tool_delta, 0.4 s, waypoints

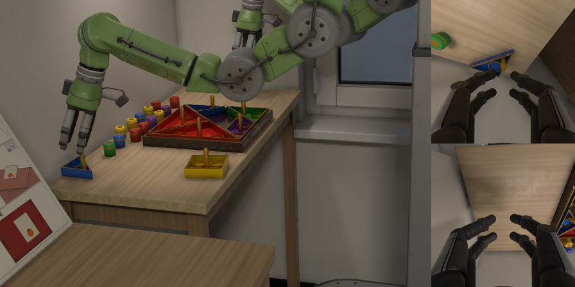R 55 486 2008, -16 98 6, -35 0 -94, 24, tips 18 -20 146, 18 20 146, -18 20 146, -18 -20 146. L -342 518 1474, -34 94 1, 0 0 -100, 24, tips 18 20 147, 18 -20 147, -18 -20 146, -18 20 146. Base. Camera 1340, -2 34 94, 100 6 0

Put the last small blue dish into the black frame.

R500500500500500500501t500500500i500500500m500500500r500500500 L507499524500500500488t500493498i500510497m500509498r500491498 B500500500
